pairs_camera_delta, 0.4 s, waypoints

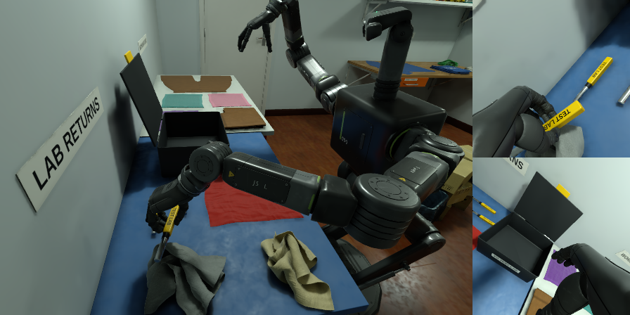R 78 -432 971, -5 84 53, -98 6 -18, 96, tips 15 -12 123, 21 106 124, 4 106 125, -13 107 122, -28 104 102. L -160 155 603, -5 85 53, 100 8 -4, 13, tips 15 -36 123, 21 -64 125, 4 -64 125, -13 -63 122, -28 -61 109. Base. Camera 577, 5 -84 -53

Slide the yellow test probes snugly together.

R: position x=+0 y=+0 z=+1 rotation rx=+0.0 ry=+0.0 rz=+0.0 | L: position x=-48 y=-22 z=+131 rotation rx=+0.5 ry=-11.9 rz=-7.0 grip=-13 thumb thumb_x=+0 thumb_y=-16 thumb_z=-6 index index_x=+0 index_y=+11 index_z=-3 middle middle_x=-1 middle_y=+4 middle_z=-2 ring ring_x=+0 ring_y=+2 ring_z=-1 little little_x=+0 little_y=+0 little_z=+0 | base forward=+0 left=+0 turn_left=+0.0
